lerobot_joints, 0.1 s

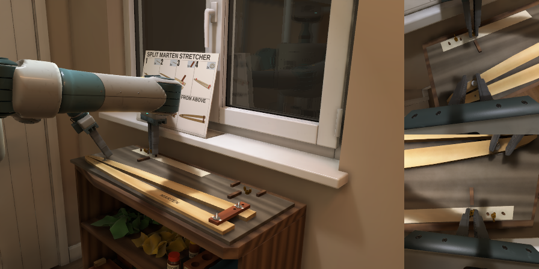R joints 82 4 -86 67 -98 89 -107, 687 48 41, 0 0 -100, 18 98 0, 12. L joints 57 37 -69 138 -137 100 70, 523 120 53, 48 -13 -87, -26 -97 0, 27. Torso joints 711. Base. Camera -118 -1000 453, 69 68 -25, 70 -71 1
{"right_j1.pos": 82.2, "right_j2.pos": 4.2, "right_j3.pos": -86.4, "right_j4.pos": 66.7, "right_j5.pos": -98.4, "right_j6.pos": 89.4, "right_j7.pos": -107.2, "right_grip.pos": 9, "left_j1.pos": 57.5, "left_j2.pos": 37.1, "left_j3.pos": -68.6, "left_j4.pos": 137.8, "left_j5.pos": -137.0, "left_j6.pos": 100.4, "left_j7.pos": 70.5, "left_grip.pos": 21, "t1.pos": 710.6, "forward.pos": 0.0, "left.pos": 0.0, "turn_left.pos": 0.0}

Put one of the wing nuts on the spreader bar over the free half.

{"right_j1.pos": 84.5, "right_j2.pos": 12.2, "right_j3.pos": -85.1, "right_j4.pos": 76.3, "right_j5.pos": -96.1, "right_j6.pos": 92.2, "right_j7.pos": -107.2, "right_grip.pos": 0, "left_j1.pos": 61.5, "left_j2.pos": 34.9, "left_j3.pos": -65.5, "left_j4.pos": 130.1, "left_j5.pos": -130.7, "left_j6.pos": 101.4, "left_j7.pos": 69.1, "left_grip.pos": 17, "t1.pos": 710.8, "forward.pos": -0.1, "left.pos": -0.1, "turn_left.pos": 0.0}
